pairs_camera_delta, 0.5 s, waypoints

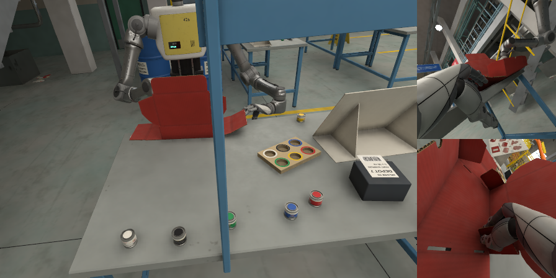R -185 -39 1181, -8 97 24, 89 18 -41, 0, tips 17 43 134, 24 56 136, 6 54 134, -11 52 130. L 192 -95 1298, -67 74 -2, 53 49 69, 90, tips 10 1 135, 25 -104 136, 7 -106 136, -12 -107 131. Base. Camera 1409, -8 -84 -54

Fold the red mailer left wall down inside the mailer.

R: position x=-1 y=+8 z=+6 rotation rx=+0.5 ry=-0.4 rz=+0.1 thumb thumb_x=+4 thumb_y=+36 thumb_z=-20 index index_x=-5 index_y=-23 index_z=-12 middle middle_x=+0 middle_y=-9 middle_z=-5 ring ring_x=+0 ring_y=-2 ring_z=-1 | L: position x=-44 y=-39 z=-44 rotation rx=+8.4 ry=-12.5 rz=+5.5 grip=+4 thumb thumb_x=-1 thumb_y=+3 thumb_z=-1 index index_x=+0 index_y=-1 index_z=+0 middle middle_x=+0 middle_y=+0 middle_z=-1 ring ring_x=+0 ring_y=+0 ring_z=+0 | base forward=+0 left=+0 turn_left=+0.0
